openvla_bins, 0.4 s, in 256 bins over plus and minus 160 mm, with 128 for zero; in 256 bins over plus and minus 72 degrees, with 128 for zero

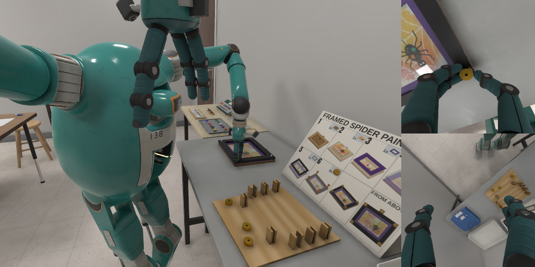R -34 -46 306, 0 93 37, 42 -34 84, 126, tips 0 -75 146, 12 74 147, -12 74 147. L 162 104 985, -1 93 36, -30 35 -89, 21, tips 0 19 145, 12 -19 146, -12 -20 146. Base. Camera 1264, -1 -93 -37

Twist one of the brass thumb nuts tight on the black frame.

128 128 128 128 128 128 255 128 128 128 128 128 128 128 128 128 128 128 128 128 128 128 4 128 116 124 128 138 125 128 137 126 128 128 128
